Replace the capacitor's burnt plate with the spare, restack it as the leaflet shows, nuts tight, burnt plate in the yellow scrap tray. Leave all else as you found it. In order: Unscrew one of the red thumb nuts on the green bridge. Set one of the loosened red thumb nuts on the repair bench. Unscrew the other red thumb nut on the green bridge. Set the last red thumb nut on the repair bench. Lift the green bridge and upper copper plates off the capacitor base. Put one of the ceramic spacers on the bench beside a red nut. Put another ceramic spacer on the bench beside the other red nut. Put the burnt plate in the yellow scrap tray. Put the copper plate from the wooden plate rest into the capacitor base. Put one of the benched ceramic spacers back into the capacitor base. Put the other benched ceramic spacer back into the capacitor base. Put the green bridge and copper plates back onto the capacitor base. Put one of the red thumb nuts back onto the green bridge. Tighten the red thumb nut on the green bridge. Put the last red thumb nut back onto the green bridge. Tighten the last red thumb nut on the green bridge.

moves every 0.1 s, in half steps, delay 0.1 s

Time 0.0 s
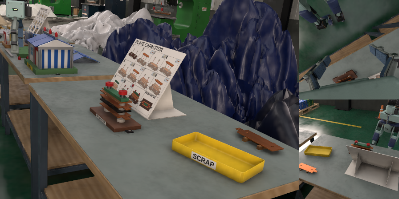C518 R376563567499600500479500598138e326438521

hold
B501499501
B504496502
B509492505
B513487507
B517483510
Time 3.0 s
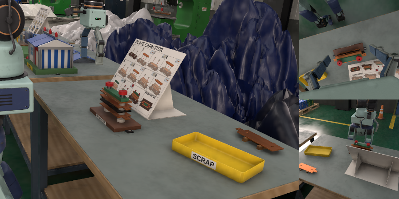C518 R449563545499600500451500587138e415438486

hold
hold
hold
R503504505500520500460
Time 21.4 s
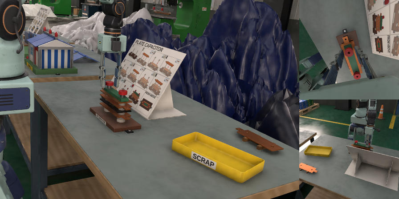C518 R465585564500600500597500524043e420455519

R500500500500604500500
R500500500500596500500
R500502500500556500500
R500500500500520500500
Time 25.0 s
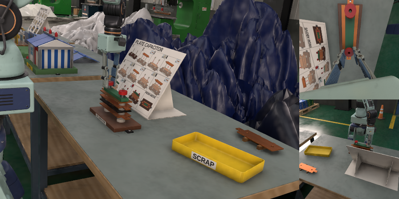C518 R465585565499600500447499415028e450457500

R501500498500388498500
R502500500500388498500
R502500500500384498500
R502500500502388500500
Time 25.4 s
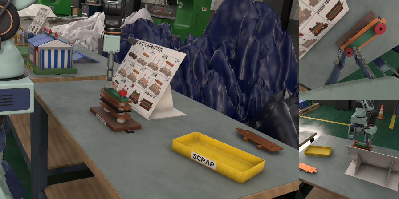C518 R465585565500600499529500404028e457461495

R502500500502388500500
R502500500500392500500
R502500500500404500500
R502500500502442500500
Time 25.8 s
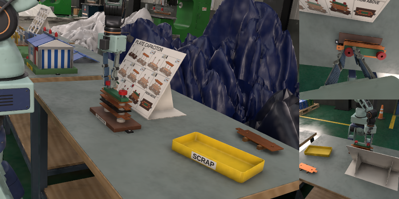C518 R465585564500600499588500453028e464466491

hold
hold
hold
R502500501500502500515
hold
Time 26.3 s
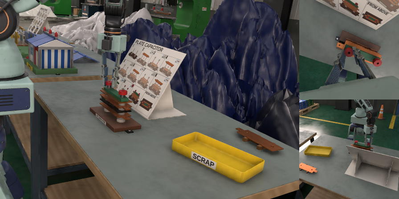C518 R465585564500600500592500461028e465467491

hold
R498502499
hold
hold
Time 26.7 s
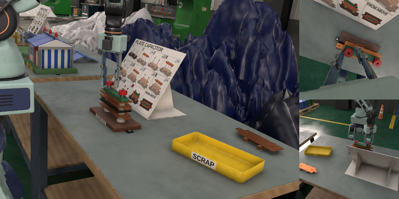C518 R465585564500600500592500460043e465467491

R500500500500522500500
R500500500500560500500
R500500502502592500500
R498500500500608500500
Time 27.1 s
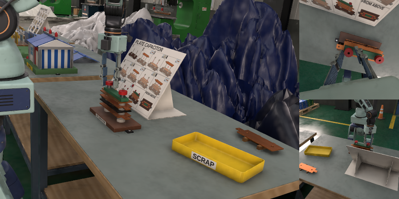C518 R465585564500600500576500435043e461464493

R500498500500610500500
R500498502500612500500
R500500500500616500500
R500500500500614500500
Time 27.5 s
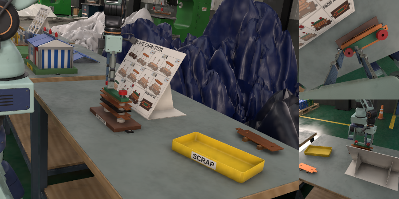C518 R465585565500600500502500400043e454459498

R500500500500612500500
R500500500500612500500
R500500500500612500500
R500500500500616500500
